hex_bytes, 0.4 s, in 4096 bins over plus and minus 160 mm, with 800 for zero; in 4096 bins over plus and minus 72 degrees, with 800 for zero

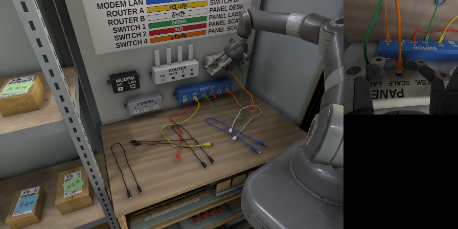R 283 492 1055, -18 96 20, -92 -10 -38, 7, tips 0 -18 158, 30 126 156, 0 12 158, -30 126 155. Base. Camera 711, -2 59 81, 100 4 0

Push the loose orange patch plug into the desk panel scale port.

78E7FD81D7FE7F97FFFFF800800800800800800800800800800800800800800800
